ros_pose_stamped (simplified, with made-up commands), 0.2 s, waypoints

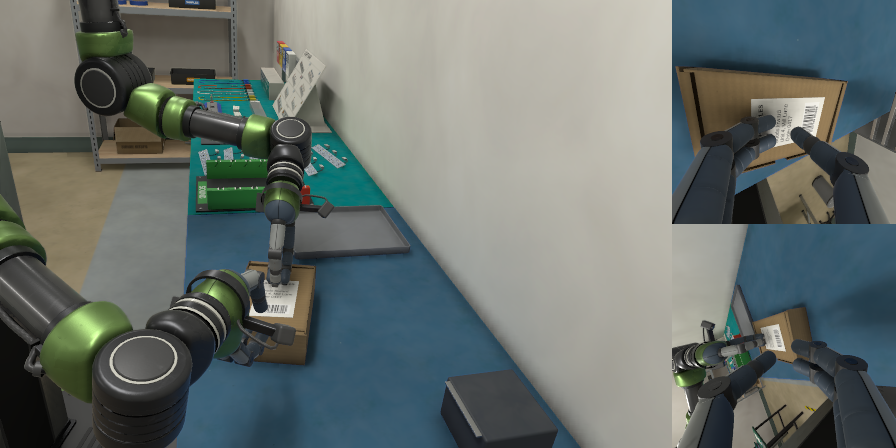R 443 -191 145, 17 76 -62, -11 -61 -78, 17, tips 0 -17 146, 12 16 147, -12 16 147. L 438 6 86, 2 -43 -90, 2 -90 43, 15, tips 0 16 146, 12 -17 148, -12 -15 147. Base. Camera 551 -701 543, -3 89 -45, 100 7 7
right_pose: {position: {x: 0.4433, y: -0.1907, z: 0.1451}, orientation: {x: -0.897, y: 0.089, z: -0.054, w: 0.430}}
right_gripper: {position: 0.0166}
right_thumb: {thumb_x: 0.0000, thumb_y: -0.0173, thumb_z: 0.1459}
right_index: {index_x: 0.0115, index_y: 0.0164, index_z: 0.1469}
right_middle: {middle_x: -0.0115, middle_y: 0.0165, middle_z: 0.1468}
left_pose: {position: {x: 0.4376, y: 0.0056, z: 0.0858}, orientation: {x: 0.975, y: 0.014, z: 0.006, w: 0.221}}
left_gripper: {position: 0.0151}
left_thumb: {thumb_x: 0.0000, thumb_y: 0.0158, thumb_z: 0.1457}
left_index: {index_x: 0.0115, index_y: -0.0175, index_z: 0.1477}
left_middle: {middle_x: -0.0115, middle_y: -0.0153, middle_z: 0.1470}
base: {forward: 0.0000, left: 0.0000, turn_left: 0.000}

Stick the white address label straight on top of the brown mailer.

right_pose: {position: {x: 0.4437, y: -0.1908, z: 0.1447}, orientation: {x: -0.897, y: 0.087, z: -0.052, w: 0.431}}
right_thumb: {thumb_x: 0.0000, thumb_y: -0.0172, thumb_z: 0.1460}
right_index: {index_x: 0.0115, index_y: 0.0167, index_z: 0.1463}
right_middle: {middle_x: -0.0115, middle_y: 0.0162, middle_z: 0.1468}
left_pose: {position: {x: 0.4372, y: 0.0195, z: 0.0735}, orientation: {x: 0.976, y: 0.013, z: 0.005, w: 0.216}}
left_gripper: {position: 0.0136}
left_thumb: {thumb_x: 0.0000, thumb_y: 0.0162, thumb_z: 0.1454}
left_index: {index_x: 0.0115, index_y: -0.0148, index_z: 0.1469}
left_middle: {middle_x: -0.0115, middle_y: -0.0147, middle_z: 0.1469}
base: {forward: 0.0001, left: 0.0002, turn_left: 0.000}
